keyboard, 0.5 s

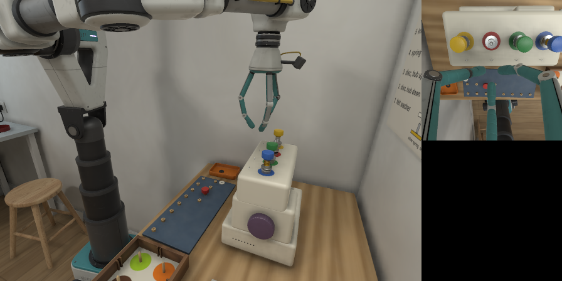R 138 189 602, -1 100 1, -81 0 -59, 24, tips 0 -18 200, 16 9 199, -16 9 199. Base. Camera 500, 0 36 93, 100 -1 0

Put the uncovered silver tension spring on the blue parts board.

> d29 f38 s13
